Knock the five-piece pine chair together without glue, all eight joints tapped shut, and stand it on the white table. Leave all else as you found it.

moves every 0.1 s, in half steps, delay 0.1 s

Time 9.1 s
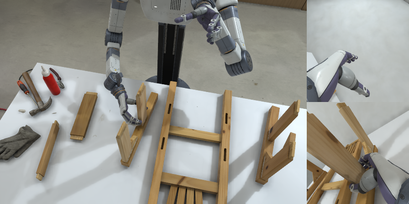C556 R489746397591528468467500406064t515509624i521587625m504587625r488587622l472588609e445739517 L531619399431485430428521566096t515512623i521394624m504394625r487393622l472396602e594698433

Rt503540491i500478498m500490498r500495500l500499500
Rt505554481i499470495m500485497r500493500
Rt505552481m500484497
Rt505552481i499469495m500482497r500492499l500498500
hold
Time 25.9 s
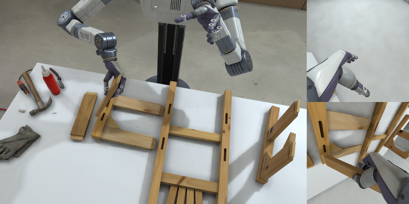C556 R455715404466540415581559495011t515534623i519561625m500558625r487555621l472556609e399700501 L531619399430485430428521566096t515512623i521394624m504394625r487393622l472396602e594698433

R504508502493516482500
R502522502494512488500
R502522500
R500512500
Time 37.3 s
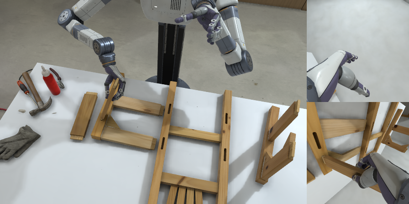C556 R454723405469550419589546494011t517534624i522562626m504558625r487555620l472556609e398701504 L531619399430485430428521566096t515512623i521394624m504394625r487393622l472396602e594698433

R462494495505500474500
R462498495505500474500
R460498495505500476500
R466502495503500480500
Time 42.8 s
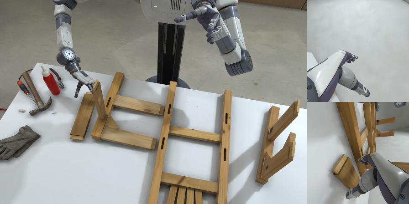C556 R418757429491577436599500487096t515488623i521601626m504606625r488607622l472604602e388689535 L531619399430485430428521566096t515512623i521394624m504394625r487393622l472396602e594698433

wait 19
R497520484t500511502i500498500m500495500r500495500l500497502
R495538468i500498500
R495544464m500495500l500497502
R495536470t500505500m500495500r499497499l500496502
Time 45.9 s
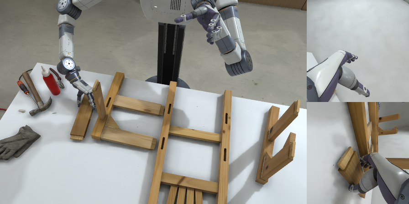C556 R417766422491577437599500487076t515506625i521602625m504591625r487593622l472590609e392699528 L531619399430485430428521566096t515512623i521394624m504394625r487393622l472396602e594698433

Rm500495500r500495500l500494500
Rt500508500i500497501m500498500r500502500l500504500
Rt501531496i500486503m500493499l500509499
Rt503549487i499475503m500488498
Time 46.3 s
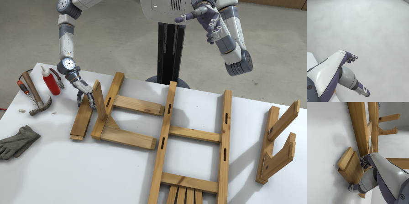C556 R417766422491577437599500487073t515506625i521602626m504586625r487588621l472583609e392699528 L531619399431485430428521566096t515512623i521394624m504394625r487393622l472396602e594698433

Rt504550484i499474502m500482497
Rt504549482i500475500m500475495r500498500l501499500
Ri500476499m500473495r500496500l501496501
Rr500496500
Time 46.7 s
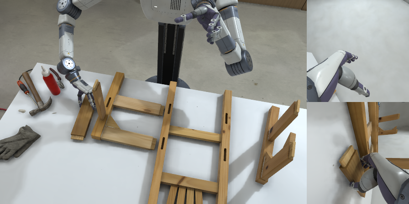C556 R417766422491577436599500487062t516514625i520592627m504590625r487591621l472592608e392699528 L531619399431485430428521566096t515512623i521394624m504394625r487393622l472396602e594698433

hold
hold
R498478502500500498500
R498454504502502496500
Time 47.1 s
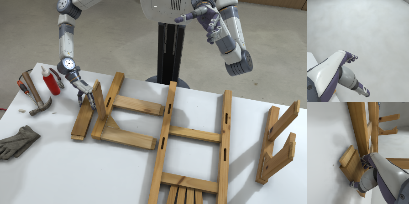C556 R417766422491577436599500487061t516514625i520591627m504590625r487587621l473588609e392699528 L531619399431485430428521566096t515512623i521394624m504394625r487393622l472396602e594698433

R493444516506512490500
R489448534509522482500
R486448554511526476500t501548482i501478500
R484446563513526476500
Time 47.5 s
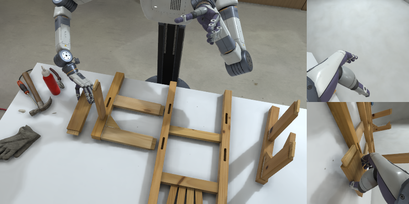C556 R415755427492581441597492476061t517514625i520591627m504590625r487587621l473588609e388691533 L531619399430485430428521566096t515512623i521394624m504394625r487393622l472396602e594698433

R485448568513524476500
R490448566513524476500
R496452556511522478500
R500458546509520482500
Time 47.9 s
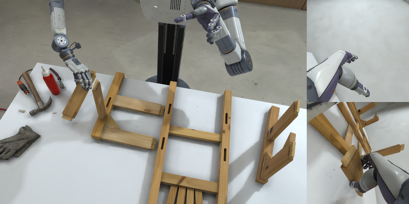C556 R413745441497587451588479458061t517514625i520591627m504590625r487587621l473588609e384671543 L531619399430485430428521566096t515512623i521394624m504394625r487393622l472396602e594698433

R502460544511518482500e498390496 Le498500500
R502456546513522478500t500548482m501473495e506398504
R504446548513526476500
R510446548513526476500
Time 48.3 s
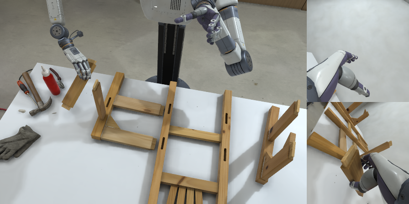C556 R413736451502591458577472443061t516514625i520591627m504590625r487587621l473588609e383648544 L531619398431485430428521566096t515512623i521394624m504394625r487393622l472396602e594698434

R518446541513526476500
R523448533515526477500
R529448523515526477500
R533448515513526476500
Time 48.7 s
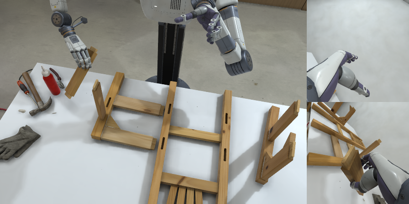C556 R418725460510594467560467427061t514515625i521591627m505591625r487587621l473588609e387632549 L531619399430485430428521566096t515512623i521394624m504394625r487393622l472396602e594698434

R540450507513526476500
R546452498513526478500
R553452486515526479500
R557454472515526479500
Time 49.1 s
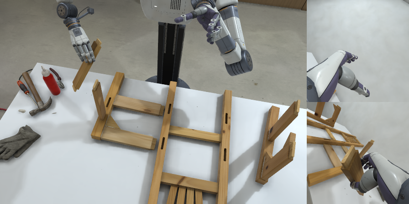C556 R427714461520594473538467414061t514515625i521591627m505591625r487587621l473588609e391624553 L531619399431485430428521566096t515512623i521394624m504394625r487393622l472396602e594698434

R561460462513526478500
R568464448511528478500t504548482
R566470442511526480500
R550480452509518486500
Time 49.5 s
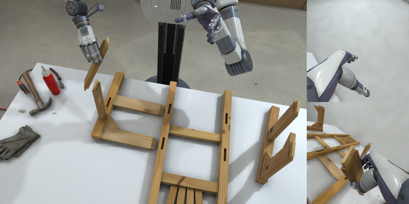C556 R441706452530593477515472405061t514515624i521591627m505591625r487587621l473588609e389628551 L531619399431485430428521566096t515512623i521394624m504394625r487393622l472396602e594698434

R531490463504512492500
R527492467502508494500
R525492469502510494500
R523494469502510494500e497688482
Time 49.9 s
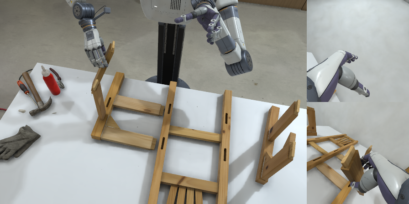C556 R448704444534592479505476403061t514515624i521591627m505591625r487587621l473588609e383645544 L531619399431485430428521566096t515512623i521394624m504394625r487393622l472396602e594698434

R528498459504512492500t505548482e518712451
R538502445506514490500e535688413
R544506434506516488500e544640396
R544514434508518488500
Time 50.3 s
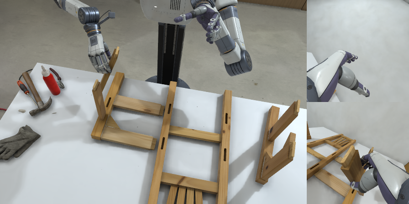C556 R455704435538590479494480402061t515515625i521591627m505591625r487587621l473588609e386684534 L531619399431485430428521566096t515512623i521394624m504394625r487393622l472396602e594698433

R536524439508518488500
R521532463504512490500
R507536486502508494500
R500522500
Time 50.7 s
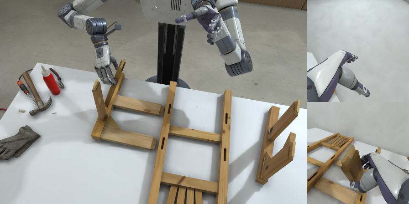C556 R461710424543588479483486403061t515515625i521591627m505591625r487587621l473588609e395702518 L532619398431485430428521566096t515512623i521394624m504394625r487393622l472396602e594698433

hold
hold
R500500500
R502510504502500504500
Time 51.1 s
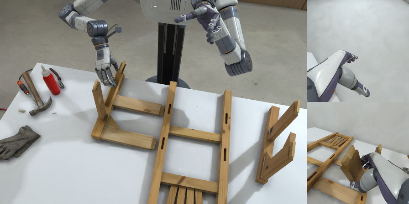C556 R461712424543588479481486403061t515515625i521591627m505591625r487587621l473588609e396703519 L531619399431485430428521566096t515512623i521394624m504394625r487393622l472396602e594698433

R504520508506498508500
R504518506
R502512502
R502506500t505548481
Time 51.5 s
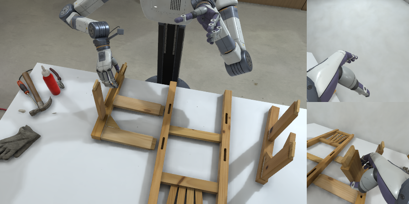C556 R462715425540590482483488402061t515515625i521591627m505591625r487587621l473588609e396704518 L531619399431485430428521566096t515512623i521394624m504394625r487393622l472396602e594698433

R506502500
R508500500
R510500500
R508502506
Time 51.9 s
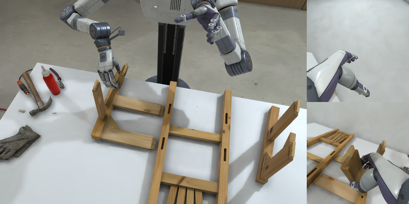C556 R463716425540590482483488402061t515515624i521591627m505591625r487587621l473588609e397705518 L531619399431485430428521566096t515512623i521394624m504394625r487393622l472396602e594698433

R506502510
R503502514
R502500512
R486498505502500490500
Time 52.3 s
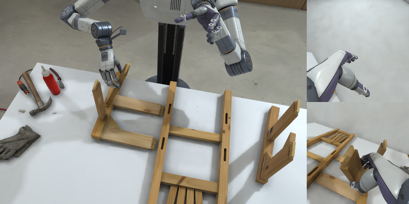C556 R464717427540590482483488402061t515515624i521591627m504591625r487587621l473588609e397705519 L531619399430485430428521566096t515512623i521394624m504394625r487393622l472396602e594698433

R468494497505502480500
R456494494505502474500
R454494494505500474500
R456496494505500474500
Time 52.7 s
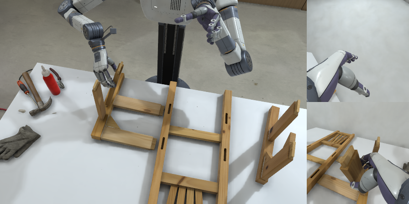C556 R458715427552584483481492402061t515515624i521591627m505591625r487587621l473588609e394701525 L531619399430485430428521566096t515512623i521394624m504394625r487393622l472396602e594698433

R456500494505500474500
R456502492505500474500t506548482i499478500
R458504492505502476500
R468504495503502484500
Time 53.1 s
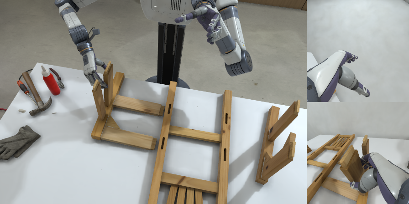C556 R449715425566573486480499402061t515515624i521591627m505591625r487587621l473588609e390695531 L531619399430485430428521566096t515512623i521394624m504394625r487393622l472396602e594698433

R482502497
R494500500502500498500
R500500500
hold
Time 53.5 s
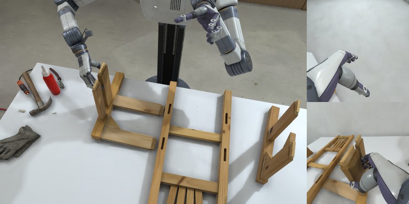C556 R446715425570570486480500402061t516515624i521591627m504591625r487587621l473588609e390694533 L531619399431485430428521566096t515512623i521394624m504394625r487393622l472396602e594698433

hold
hold
R500506502
R500514502
R500518502
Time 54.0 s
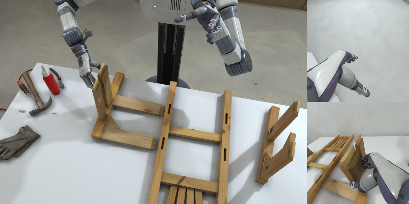C556 R446716425570570486480500402061t516515624i521591627m505591625r487587621l473588609e390694533 L531619399430485430428521566096t515512623i521394624m504394625r487393622l472396602e594698433

R500524500
R500528500
R498530502
R500530502t502550481i498476500m499478497
